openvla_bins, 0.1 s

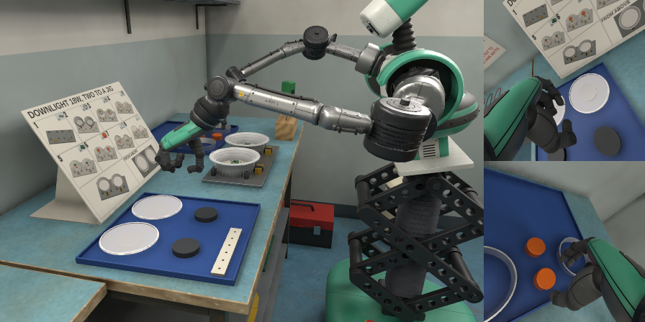R -90 -146 1439, -1 93 36, -52 -31 79, 52, tips 15 14 124, 24 80 126, 7 80 125, -10 40 67, -21 39 60. L -136 31 821, 1 93 36, 100 2 -6, 14, tips 17 -26 106, 18 -68 108, 6 -44 74, -10 -40 66, -21 -39 59. Base. Camera 1229, 0 -93 -36

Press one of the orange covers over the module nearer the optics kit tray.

126 135 129 128 128 128 138 128 128 128 128 128 128 128 128 128 128 128 128 128 128 128 128 128 128 128 128 128 39 128 128 128 128 128 128 128 128 128 128 128 128 128 128 128 128 128 128
